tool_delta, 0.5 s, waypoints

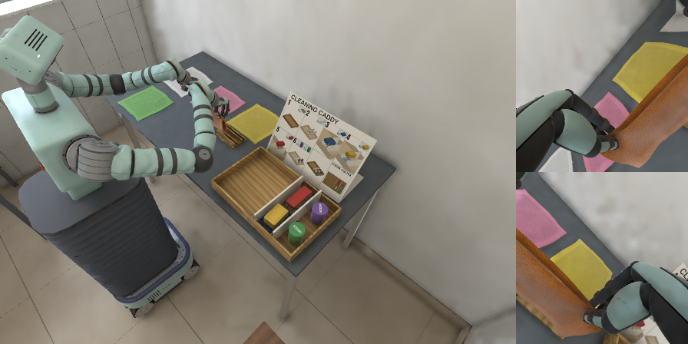R -155 873 1018, 0 100 0, 74 0 67, 2, tips 14 23 105, 18 39 104, 3 38 105. L -271 874 1148, 0 100 0, -75 0 -66, 2, tips 12 -27 105, 18 -42 105, 3 -41 106. Base. Camera 1858, 0 78 62, 100 0 0

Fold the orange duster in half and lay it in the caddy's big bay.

R498500500500500500498t503532487i497482489m501491494 L502500500500500500498t505467484i498521489m501512493 B527347505
